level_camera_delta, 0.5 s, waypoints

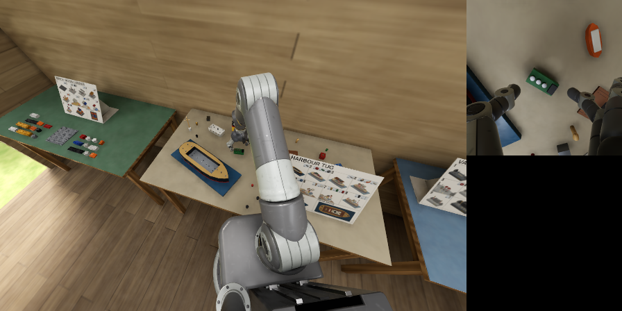R 41 852 672, 0 100 10, 93 -4 37, 83, tips 0 -55 176, 30 119 162, 0 52 178, -30 122 160. Base. Camera 927, 0 82 57, 100 0 0

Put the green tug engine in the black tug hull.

R500509501490559503501t500500500i500506494m500500500r500504497 B500500500
